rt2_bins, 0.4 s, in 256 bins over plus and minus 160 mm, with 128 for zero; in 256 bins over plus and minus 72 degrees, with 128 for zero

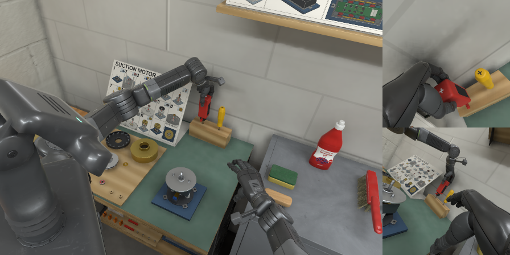R 515 162 152, 5 65 -76, 17 74 64, 96, tips 15 -12 123, 21 106 124, 4 106 125, -13 107 122, -28 104 102. L 610 566 201, 0 0 -100, -79 -61 0, 36, tips 15 -18 124, 24 -69 125, 6 -69 125, -9 -41 58, -21 -41 52. Base. Camera 94 -280 868, 36 67 -64, 90 -42 7

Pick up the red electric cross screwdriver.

0 128 128 128 128 128 128 0 128 128 128 128 128 128 128 128 128 128 128 128 128 128 128 128 126 129 128 128 128 199 128 128 128 128 128 128 128 128 128 127 127 128 128 128 128 128 128 128
